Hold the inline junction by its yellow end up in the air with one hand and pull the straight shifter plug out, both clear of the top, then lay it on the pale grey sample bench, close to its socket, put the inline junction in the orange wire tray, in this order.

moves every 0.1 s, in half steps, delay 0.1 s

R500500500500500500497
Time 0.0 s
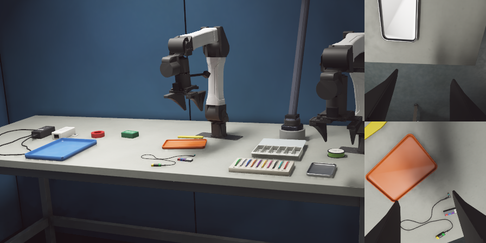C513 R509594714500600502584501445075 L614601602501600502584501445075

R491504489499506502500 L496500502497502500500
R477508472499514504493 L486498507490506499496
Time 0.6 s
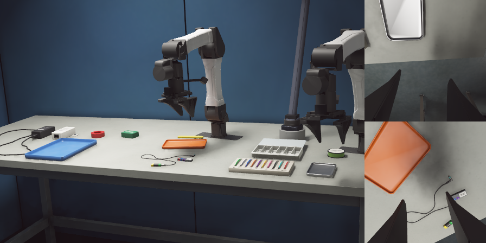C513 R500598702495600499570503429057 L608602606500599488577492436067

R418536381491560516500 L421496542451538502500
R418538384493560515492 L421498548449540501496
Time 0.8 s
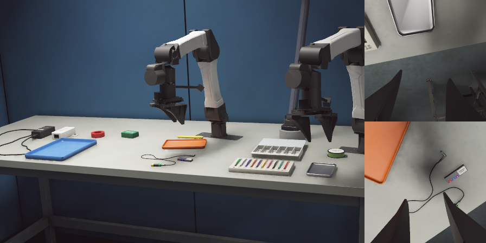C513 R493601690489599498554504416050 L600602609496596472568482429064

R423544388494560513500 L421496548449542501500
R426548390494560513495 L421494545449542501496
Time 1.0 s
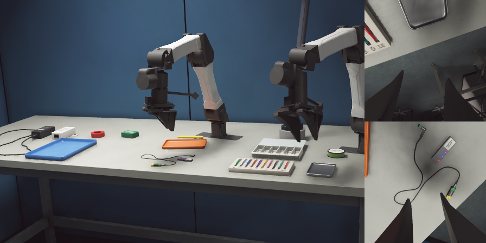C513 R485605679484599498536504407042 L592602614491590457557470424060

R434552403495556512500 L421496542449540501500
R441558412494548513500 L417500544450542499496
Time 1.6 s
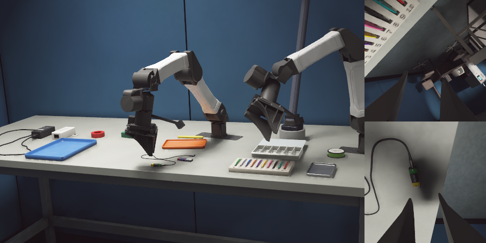C513 R471620659474597502495500400037 L566601627465559428527432431049

R503528500 L420510550449542495500
L419506551447542497496
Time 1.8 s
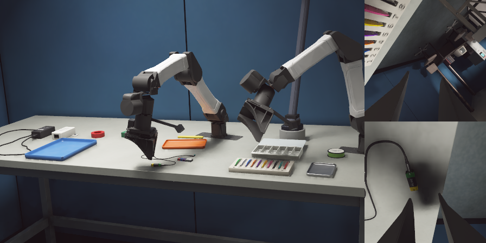C513 R470622658474597501494500400037 L558602631454547424518422441045

L419506551449542498500
L419508551450542499496
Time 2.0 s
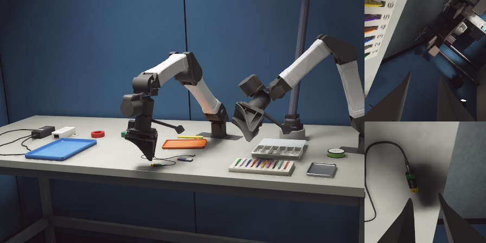C513 R471623659474597501494500400037 L550602636443534425510412453041

L417504550450542499500
L410496555448542502500
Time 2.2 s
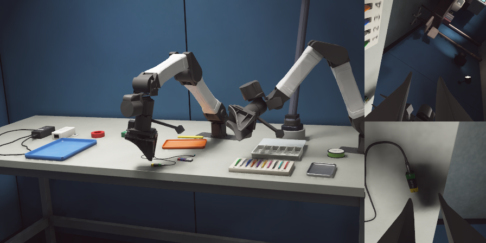C513 R471623659474597501494500400037 L542602641433522429505406467037

L415496556452540503500
L424498551458534503497
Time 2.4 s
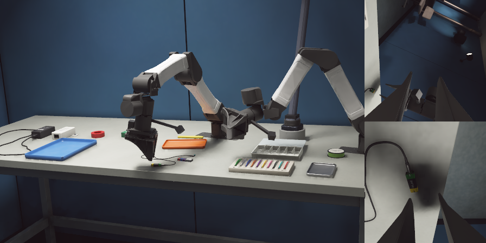C513 R471623659474597501494500400037 L533601646423509436502401483037

L442498540467526501500
L461498527477518502500
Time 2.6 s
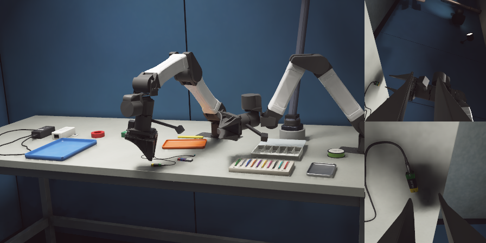C513 R471623659474597501494500400037 L527601650417501444501400496034

L478498516487512502500
hold
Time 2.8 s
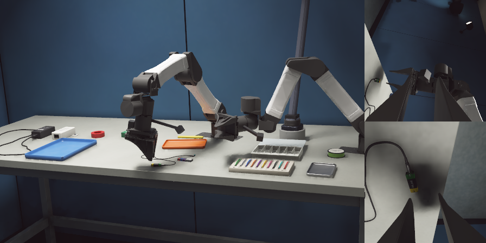C513 R471623659474597501494500400037 L524601651415498448501400503034

L492504509
hold
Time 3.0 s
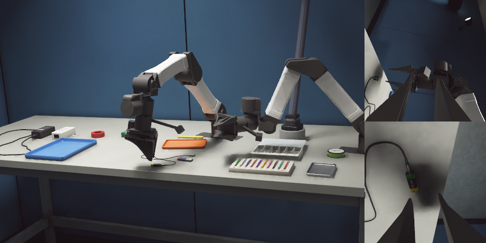C513 R471623659474597501494500400037 L524600652414497449502400504034

R503514503503500500497 L495504503
R502510504502502501500
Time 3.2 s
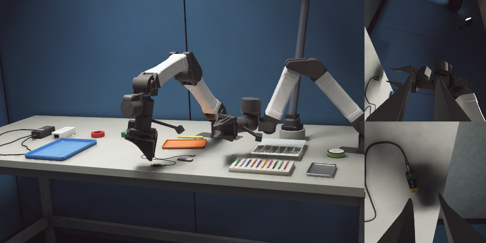C513 R471623659474597501494500400037 L523601652414497449502400504034

R502506510500504506496
R504506514499506510500
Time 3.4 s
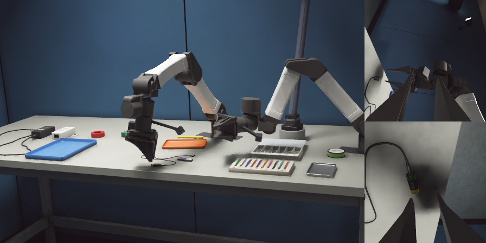C513 R471624659474597502494501400031 L523601652414497449502400504034

R504508520498506514500
R503510515497506516500
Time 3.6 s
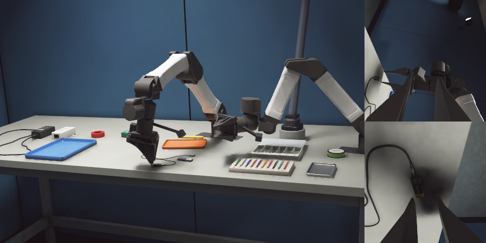C513 R471626661472596504492502400031 L523601652414497449502400504034

R501510508
R499512504498502506500
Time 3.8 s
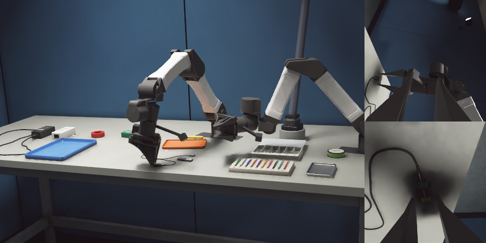C513 R472628663468595504490501400031 L523601652414497449502400504034

R500516503500502503500
R503512503
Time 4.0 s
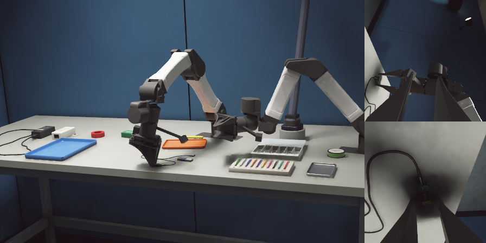C513 R471630663467594504490501401031 L523601652414497449502400504034

hold
hold
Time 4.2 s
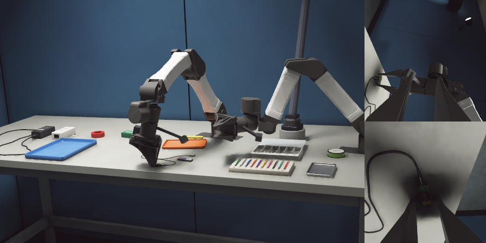C513 R472630663466594504490500401031 L523601652414497449502400504034

R500514503503502500469
hold
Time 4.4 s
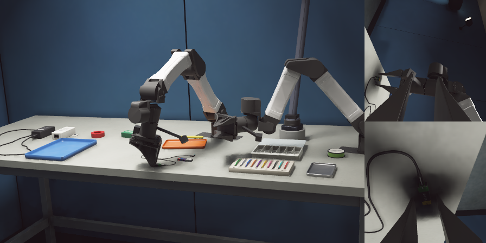C513 R472630663466594504490500401031 L523601652414497449502400504034

R500512500
R500512497
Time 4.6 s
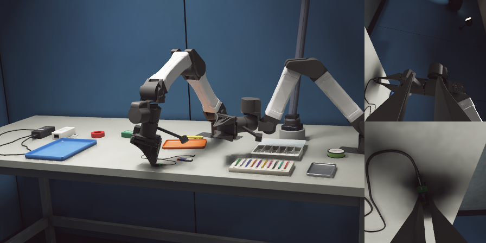C513 R472630664467594505490501401011 L523601652414497449502400504034

R500508497 L492502506
R500492494499500502500 L481506513498500499500
R499472492496500502500 L465512520500500497497
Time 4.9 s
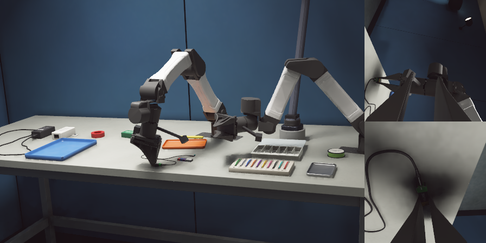C513 R472630664467594505490501401011 L523601652414497449502400504034

R501456490493504502500 L437520536500500497497
R505440488487508502500 L414526550500500497500
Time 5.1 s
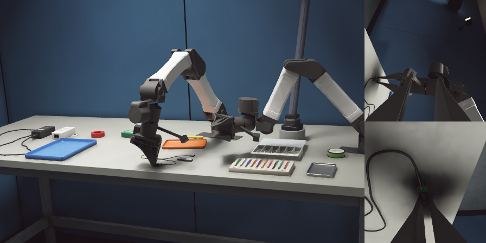C513 R472629664467594505490501401011 L520601654414497449502400504034

R508424488480514504500 L402530558
R510414488475520505500 L403530554500500497496
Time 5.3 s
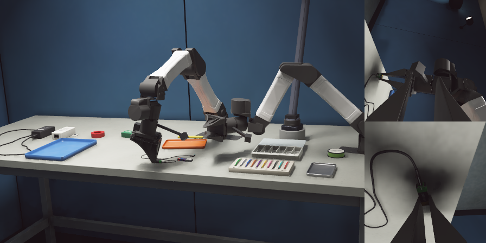C513 R472626663467594504488500401011 L512602658414497449502400504034

R510414488472524505500 L413526536
R514426491475524505500 L422522514
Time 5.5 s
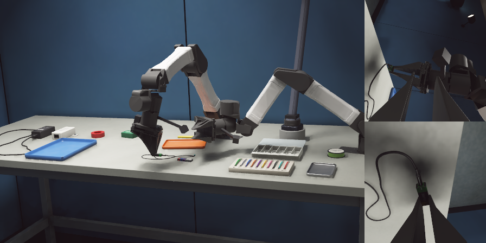C513 R473618662465594499481492402011 L503604663414497449502400503030

R512450492482518503500 L437518493
R511470496489510501500 L450514481
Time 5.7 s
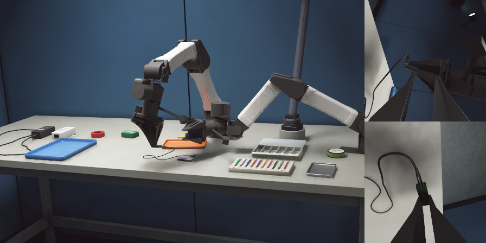C513 R473611661463593494474483405011 L495605664414497449502400503030

L467512474
R507490501 L480512477501500498500
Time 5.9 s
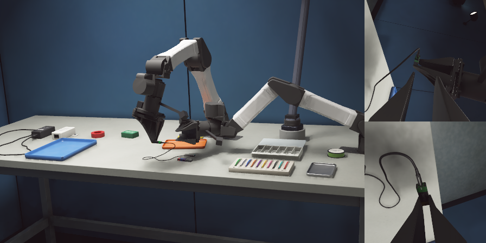C513 R474608660462592492470479407011 L490605664414497450502400503030

hold
hold
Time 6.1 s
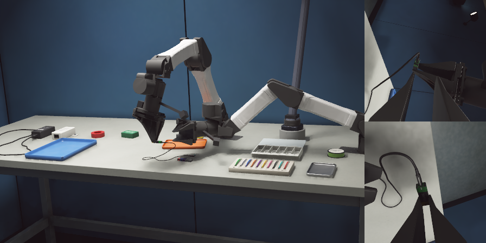C513 R474608660462592492470479407011 L488605662414497449502400503030

L497514495500500497500
hold
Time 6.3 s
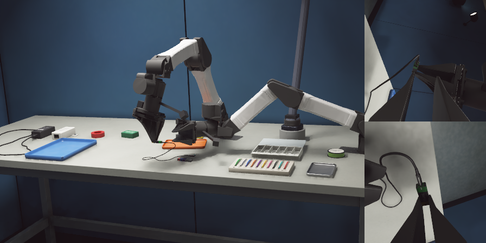C513 R474608660462592492470479407011 L488605661414497449502400503030

hold
L494518492501498496500
L489520488500496494494
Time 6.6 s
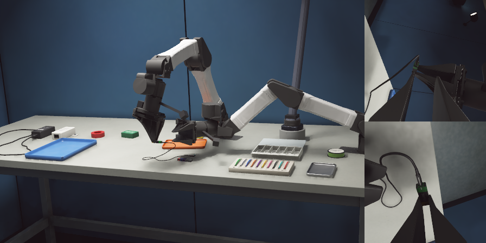C513 R474608660462592492470479407011 L488605661414497449502400503030

L483526483500494494500
L480528477499494492497
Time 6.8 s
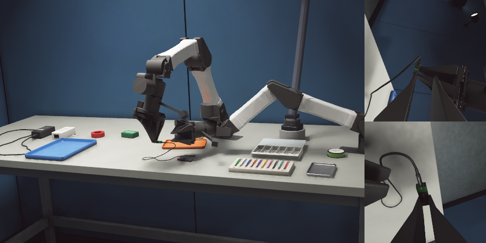C513 R474608660462592492470479407011 L487606660415498448501400503024

L477528475
L477522478
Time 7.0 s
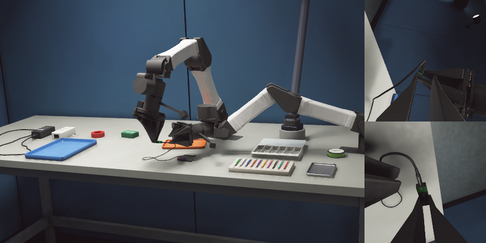C513 R474608660462592492470479407011 L485607659415500447499400503021

L479518479
L482516481
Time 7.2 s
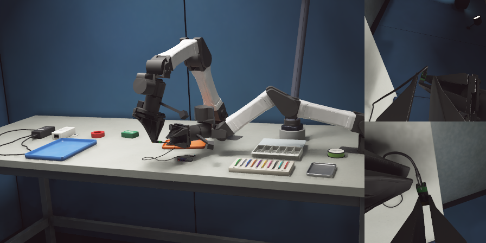C513 R474608660462592492470479407011 L482608657416500446498400503021

L488514484500500497500
L492514488
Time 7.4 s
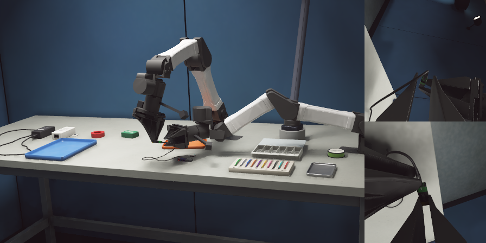C513 R474608660462592492470479407011 L481608656416500446498400503021

hold
L497514495
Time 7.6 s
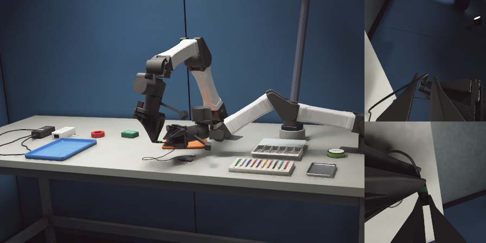C513 R474608660462592492470479407011 L480608655416500446498400503021

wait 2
L498514496500500497479
hold
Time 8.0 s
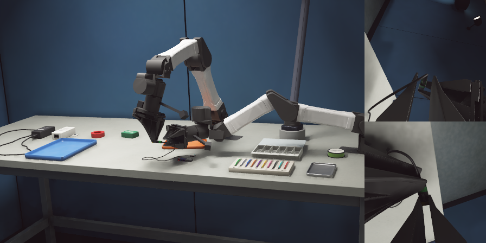C513 R474608660462592492470479407011 L480608655416500446498400503021

hold
hold
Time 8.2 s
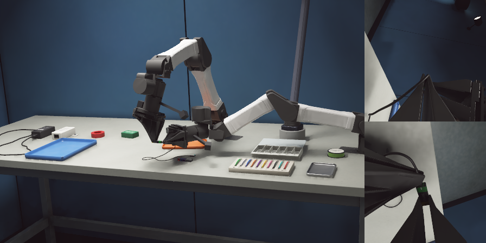C513 R474608660462592492470479407011 L480608655416500446498400503003

R500488500497502500500 L499516492
R481486507499506507500 L508518478500492497500
R463482513500510516500 L520522462500482497500
R446476519502512523500 L530524447501474496500
R430472526504516530500 L539526431500468494500
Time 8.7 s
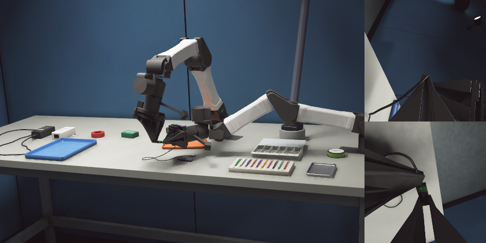C513 R473608661462592492469479407011 L481608654416500445498400503003

R413468533505520534500 L549530416500460494500
R398462538506522539500 L560534404498454493500
R387456542507526543500 L566534396500448494500
R377454547509528548500 L571534387500446494500
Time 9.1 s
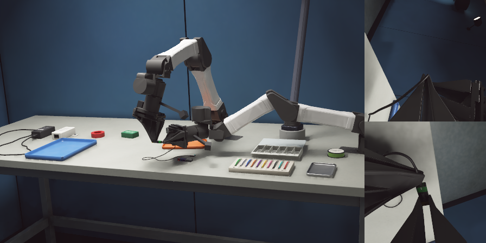C513 R472608661461592493468479407011 L481608654417500444498400503003

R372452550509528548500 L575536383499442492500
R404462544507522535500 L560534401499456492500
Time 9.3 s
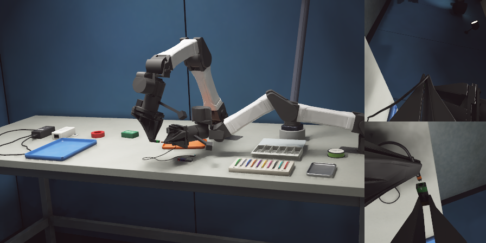C513 R467606663454589496466478408011 L484608650421499438499400503003

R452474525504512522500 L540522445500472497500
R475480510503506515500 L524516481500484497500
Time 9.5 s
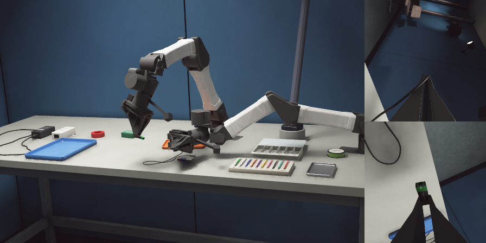C513 R456603668444583503461477411011 L489610639432501427496400502003

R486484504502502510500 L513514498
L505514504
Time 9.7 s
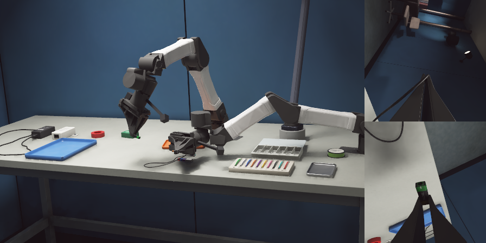C513 R454602670441581505460476412011 L492611636436501423496400502003

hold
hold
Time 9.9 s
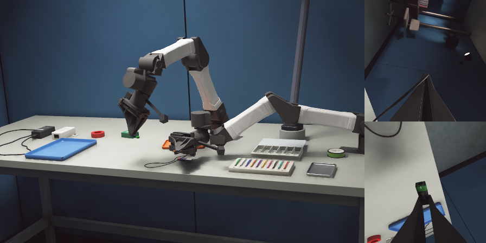C513 R454602670440580506460477411011 L492611636437501422496400502003

hold
L498508511504504495500
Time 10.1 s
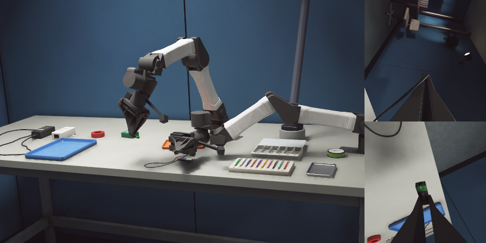C513 R454602670440580506460477411011 L492611636437501422496400502003

L496506520511512491500
L494508532520522483500
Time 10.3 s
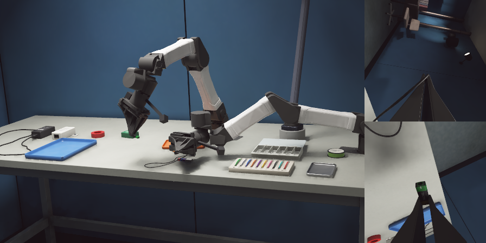C513 R454602670440580506460477411011 L492611636436502423496400502003

L493502544528530480500
L492496552534536479500
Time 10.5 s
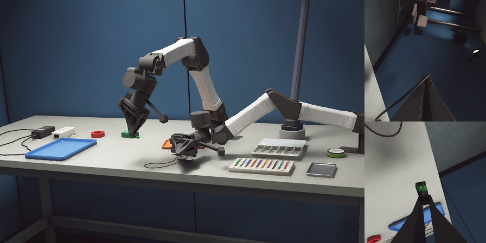C513 R454602670440580506460477411011 L492614638432510427489401496003

L492492554537538479500
L491492553538538477500
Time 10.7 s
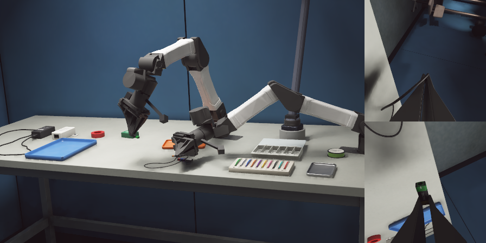C513 R454602670440580506460477411011 L491616643426524437480403487003

L490496555538538477500
L494518559538538475500
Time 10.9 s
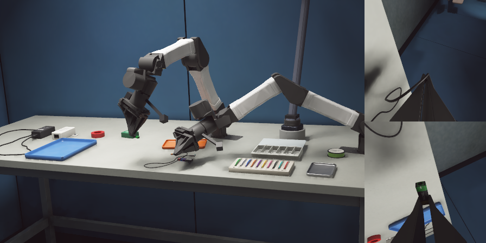C513 R454602670440580506460477411011 L490616647421536451471407479003

L497534558538538472500
L498534551535534475500
